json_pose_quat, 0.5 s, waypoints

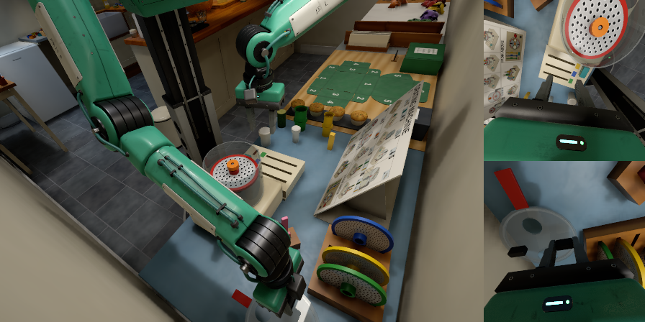R 681 -170 70, 24 10 -97, -38 93 0, 33. L 368 24 258, 0 0 -100, -86 -52 0, 46. Base. Camera 778 -278 628, -64 34 -69, 58 81 -13
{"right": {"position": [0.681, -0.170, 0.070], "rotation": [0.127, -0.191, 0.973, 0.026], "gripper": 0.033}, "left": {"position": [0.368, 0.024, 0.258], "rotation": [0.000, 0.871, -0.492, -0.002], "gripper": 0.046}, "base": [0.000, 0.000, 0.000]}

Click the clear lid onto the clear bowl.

{"right": {"position": [0.580, -0.152, 0.183], "rotation": [0.118, -0.403, 0.906, 0.052], "gripper": 0.000}, "left": {"position": [0.269, 0.084, 0.257], "rotation": [-0.001, 0.873, -0.488, 0.002]}}
